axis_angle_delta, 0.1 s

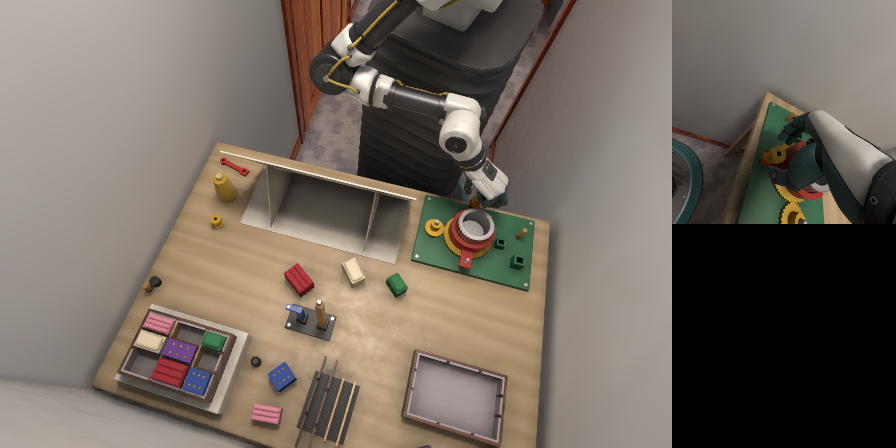R 239 -264 92, 0 0 -100, 99 10 0, 43, tips 15 18 124, 24 76 126, 7 77 125, -10 40 66, -22 40 59. Base. Camera 229 -874 953, -25 36 -90, 83 56 -1

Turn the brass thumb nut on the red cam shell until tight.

position: 0.0 0.0 -0.8; gripper: 4.4; thumb: 0.0 0.0 0.0; middle: 0.0 0.1 0.1; ring: 0.0 0.0 0.1; little: 0.0 0.0 -0.1
base: 0.0 0.0 0.0
